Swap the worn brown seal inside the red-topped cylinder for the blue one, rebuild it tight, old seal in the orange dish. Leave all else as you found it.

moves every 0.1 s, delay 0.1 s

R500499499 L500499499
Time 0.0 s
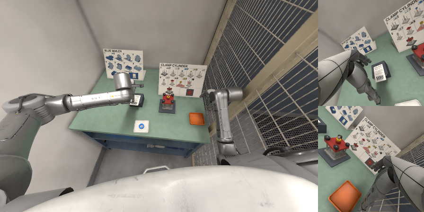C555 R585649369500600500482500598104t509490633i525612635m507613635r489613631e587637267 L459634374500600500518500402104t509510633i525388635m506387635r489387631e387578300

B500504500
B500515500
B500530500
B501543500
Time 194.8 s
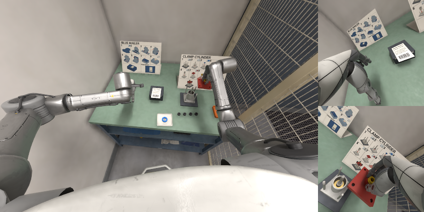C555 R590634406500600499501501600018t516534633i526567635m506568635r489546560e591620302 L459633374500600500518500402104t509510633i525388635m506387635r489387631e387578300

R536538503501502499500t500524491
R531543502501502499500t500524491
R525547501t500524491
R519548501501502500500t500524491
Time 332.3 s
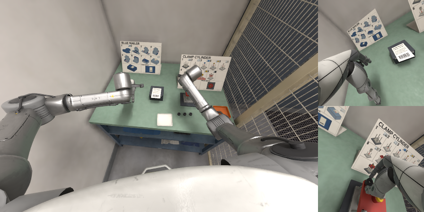C555 R560651413501600499519500598014t515529633i517571634m507547574r489543565e583620307 L459633374500600500518500402104t509510633i525388635m506387635r489387631e387578300

R501498499500443502500t500502501m499500506r500500506
R501497499500443502500t500503501i499498501
R501497499500449502500i500497500
R501496499500460502500t501505500i500495500
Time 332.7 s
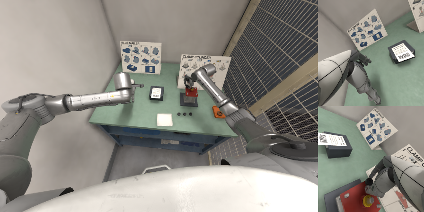C555 R559651413502600499440502580013t515530634i516572635m507547579r489543571e601608311 L459633374500600500518500402104t509510633i525388635m506387635r489387631e387578300

R500496499500481502500t500503499i500497499
R499497499500506502500t500508498i501491498m500500498r500500498
R499498499500528501500t501514496i502485495m500500496r500500497
R499498498500545500500t501517495i502484495r500500497e487530480
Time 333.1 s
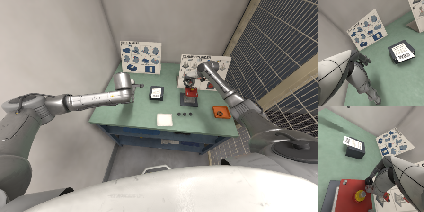C555 R560651413501600500420500560011t515532634i516570635m506547579r489543571e604602315 L459634373500600500518500402104t509510633i525388635m506387635r489387631e387578299

R498497498500554500500t501517495i502484495m500500497r500500497
R497497498501557500500t501517495i503484495m500500497r500500497
R497497499501558499500t501516495m500500497r500500497
R497497499501558499500t501517495m500500497r500500497
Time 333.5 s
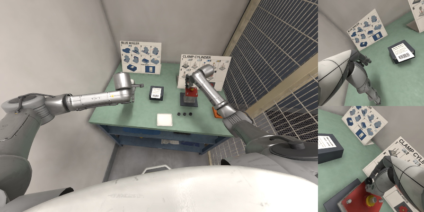C555 R560651413499600499479501598009t516533634i516569635m507547575r489543567e596615307 L458633373500600500518500402104t509510633i525388635m506387635r489387631e387578300

R497497500501558499500t501517495m500500497r500501497
R497497500501557498500t501517495m500500497r500501497
R497497500500551498500t501509498i501492498m500500499r500500499
R497497501500540498500t500501500i500501500m500500502r500499502
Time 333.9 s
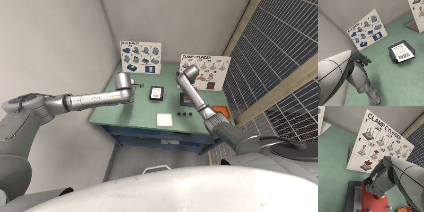C555 R560651413498600500559501581009t515532634i517568635m507547571r489544563e574620310 L459633374500600500518500402104t509510633i525388635m506387635r489387631e387578300

R498497501t500500499
R499497500500494498500i500501500
R501499498500472499500t500499500e526507489
R501499498500455500500i500501500
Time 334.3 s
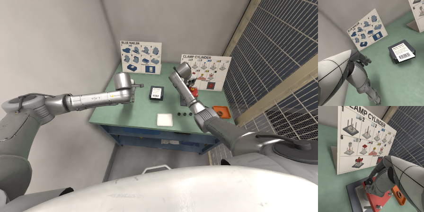C555 R560650413500600500580500560012t515531634i517570635m507547572r489543564e565617313 L459634373500600500518500402104t509510633i525388635m506387635r489387631e388578299

R501499498500446500500t499497500i500503500
R501499498500443501500i500502500e553496488
R501499499500443501500m500500502r500500502
R500499499500443501500i499501500m500501503r500500504
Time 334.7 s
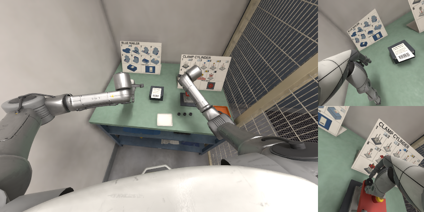C555 R560651413501600499519501598016t515528634i517573635m507547573r489543565e584619307 L459633374500600500518500402104t509510633i525388635m506387635r489387631e387578300

R500498499500443502500t501504500i499497500m500500507r500500506
R501497499500443502500i500495500
R501497499500449503500t501504500i500495500
R500497499499460503500t500499500i500499500
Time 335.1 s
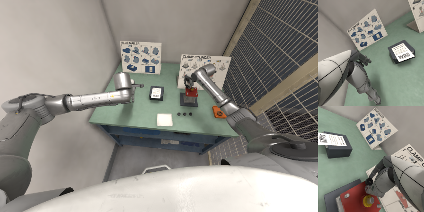C555 R560651413502600500440502580013t515530634i517571636m507547579r489543571e602608311 L459634374500600500518500402104t509510633i525388635m506387635r489387631e387578300

R500497499t500506499i500493498m500500499r500500499
R500496499500505501500t501512497i502487496m500500496r500500497
R500497498500529500500t501517495i502484494r500500497e497520485
R499498498501546500500t501515495m500500497r500500497
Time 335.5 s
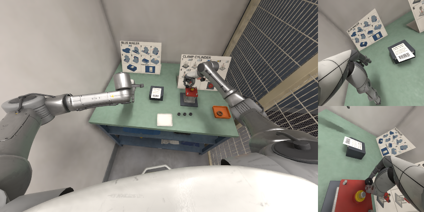C555 R560651413501600499423501564010t516532634i517569635m507547577r489543569e605604313 L459634373500600500518500402104t509510633i525388635m506387635r489387631e387578299

R499497498501554500500t501516496i503483495m500500497r500500497
R498497499501557500500t501515496m500500497r500500497
R498497499501557499500t501515496m500500497r500500497
R498497499501557499500t501516495m500500497r500501497
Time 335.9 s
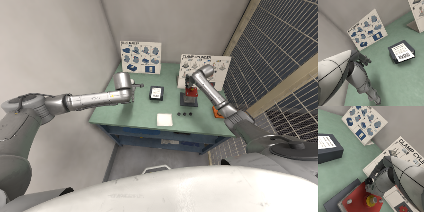C555 R560651413499600499480501598009t516532634i517568635m507547574r489543566e597614307 L458633373500600500518500402104t509510633i525388635m506387635r489387631e387577300

R498497500501557499500t501516495m500500497r500501497
R498497500500557498500t501516495m500500497
R498497500500552498500t501509498i501492498m500500499
R497497499500540498500t500501500i500501500m500500502r500499502
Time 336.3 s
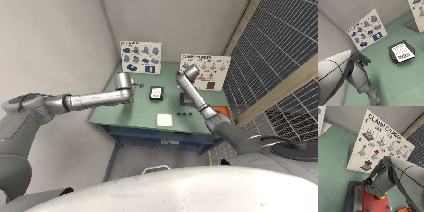C555 R560651413498600500559502581010t515531634i518567635m507547570r489544562e575619310 L459633374500600500518500402104t509510633i525388635m506387635r489387631e387577300

R498497499500525498500t500501500i500501500
R498497500500512498500t500500499i500501500r500500501
hold
Rt500499500i500501500
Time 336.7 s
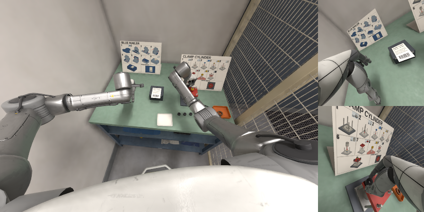C555 R560650413499600500586500551012t515530634i518570636m507547572r489544564e564616315 L459633373500600500518500402104t509510633i525388635m506387635r489387631e388577300

R501499498t499496500i500504499
hold
Rt500499500i500503500m500500502r500500502
R500499499500494500500i499501500m500500505r500499505
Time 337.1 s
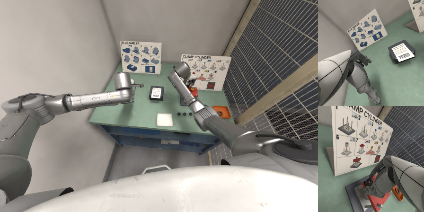C555 R560650413500600500586500550017t515527634i518573635m507547572r489544563e563616316 L459633373500600500518500402104t509510633i525388635m506387635r489387631e388578300

R500499499500483500500m500500506r500499506
R501499499500468500500i499500500m500500505r500500505e530508487
R501499498500454501500
R501499498500446501500
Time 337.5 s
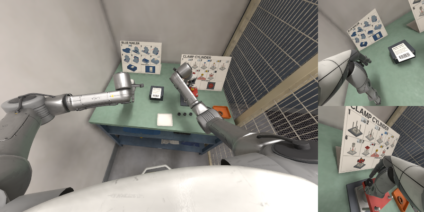C555 R560650413501600500565500576017t515527634i517574635m507547579r489543570e575619310 L459633373500600500518500402104t509510633i525388635m506387635r489387631e388578299

R500499498500443501500m500500501r500500501
R500499499500443501500e553485495
R500499499500443502500
R500498498500443502500t501503500i500497500
